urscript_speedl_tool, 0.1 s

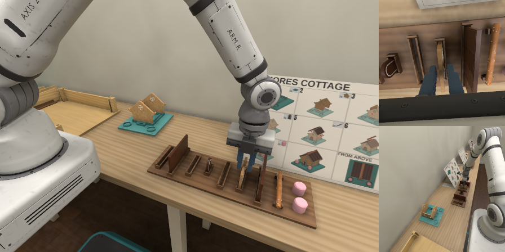R 153 375 397, -1 100 1, 92 1 -40, 18. Camera 448, -1 52 85, 100 1 0

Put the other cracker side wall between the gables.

speedl(in_tool([0.001, -0.003, 0.020, 0.00, 0.00, 0.00]), a=5)
rq_move(214)
